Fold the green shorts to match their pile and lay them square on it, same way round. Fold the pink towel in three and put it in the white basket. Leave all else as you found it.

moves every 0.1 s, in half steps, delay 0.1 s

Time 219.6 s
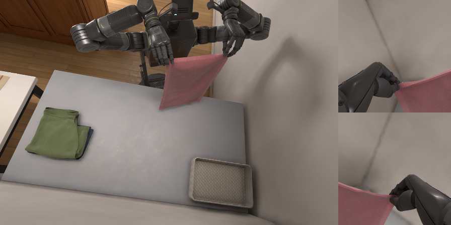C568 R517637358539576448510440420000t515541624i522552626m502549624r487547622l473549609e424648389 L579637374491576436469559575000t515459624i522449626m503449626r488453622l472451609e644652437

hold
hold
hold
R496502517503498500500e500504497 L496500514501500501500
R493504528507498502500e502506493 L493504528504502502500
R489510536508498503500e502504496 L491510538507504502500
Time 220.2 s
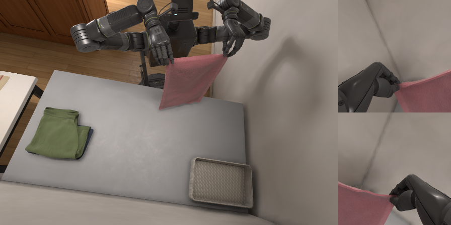C568 R516637359539576449511441420000t515541624i522552626m502549624r487547622l473549609e424649389 L579637375491577436469559575000t515459624i522449626m503449626r488453622l472451609e644652438

R492516534511498503500 L492516534511504501500
R496524517511496503500 L498524515511502501500
R500528494511498503500 L502528496510502502500
R504532475508498503500 L506532476507502502500
R509530465505498503500 L509530465507502502500e509518495
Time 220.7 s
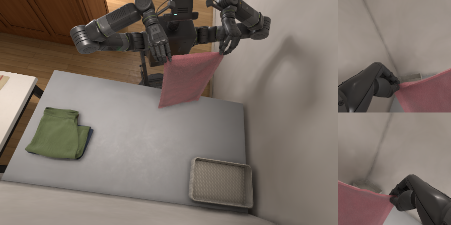C568 R515642364538582457514448416000t515541624i522552626m502549624r487547622l473549609e424650388 L578642381489581443470552580000t515459624i522449626m503449626r488453622l472451609e645653439

R511526461504498502500 L511526458506502500500
R511520458504498502500 L511520458504502502500
R510516457 L511518458503500500500
R511518458503500500500 L511516458504500502500
R511518458503500500500 L511518458
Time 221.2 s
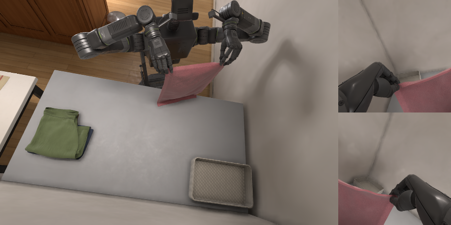C568 R518649354537584461517452414000t515541624i522552626m502549624r487547622l473549609e425655383 L580649371487584447471548583000t515459624i522449626m503449626r488453622l472451609e647658436

R509520459504498502500 L511518461504502502500
R509520459504498502500e503510489 L511520461
R509520462504500502500 L511522461504502502500
R511522464504500502500 L509524462506500500500
R511524464 L509524465
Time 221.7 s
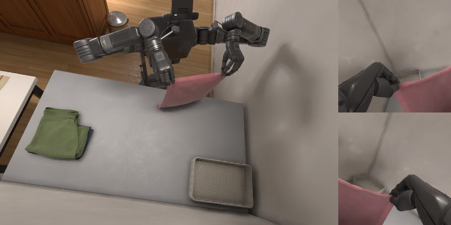C568 R520655343536586464518456412000t515541624i522552626m502549624r487547622l473549609e427658379 L583655359485586451472544585000t515459624i522449626m503449626r488453622l472451609e648663431

R508526464504498499500 L509524465503502500500
R508526466503498500500 L509526465503502500500
R508528466504500502500 L508528466504500502500
R509526471504500502500 L507528469504500502500e500512492
R507524475 L507524475e500506497
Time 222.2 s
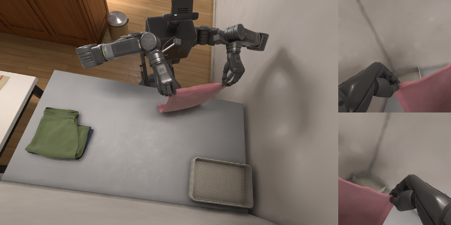C568 R523662333536588468519460410000t515541624i522552626m502549624r487547622l473549609e428662375 L586662350484587454472541587000t515459624i522449626m503449626r488453622l472451609e648667428

R504518483 L504516483e502508496
R500508492500500500500 L502506493500500500500
L500500500
hold
hold
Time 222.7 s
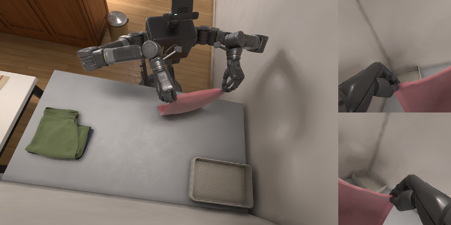C568 R524666330536588469519461410000t515541624i522552626m502549624r487547622l473549609e428663375 L587666346484588455472540587000t515459624i522449626m503449626r488453622l472451609e648668428

hold
hold
hold
hold
hold
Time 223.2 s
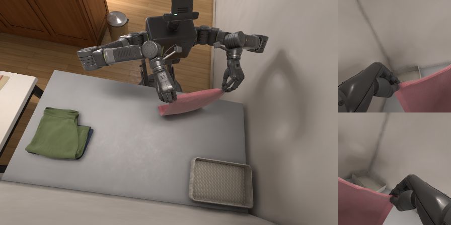C568 R524666330536588469519461410000t515541624i522552626m502549624r487547622l473549609e428663375 L587666346484588455472540587000t515459624i522449626m503449626r488453622l472451609e648668428

hold
hold
hold
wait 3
R502498496 L500498494
R505498488 L504498486501502499500
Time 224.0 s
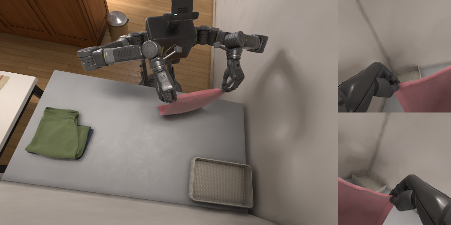C568 R524666330536588469519461410000t515541624i522552626m502549624r487547622l473549609e428663375 L587666346484588455472540587000t515459624i522449626m503449626r488453622l472451609e648668428

R506498476501498501500 L506498476503502500500
R507496469 L509498471
R508496466503500500500 L509498468
R510496467 L509496468500500500500
R509496468 L508496466
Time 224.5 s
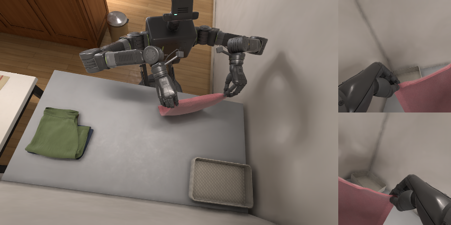C568 R526665322535589471520462410000t515541624i522552626m502549624r487547622l473549609e432663372 L589666338484588456473539588000t515459624i522449626m503449626r488453622l472451609e646669424

R508496466 L509496468501500499500
R506498473500500500500 L506498473
R505498482 L502496482
R503496492 L503496492
hold
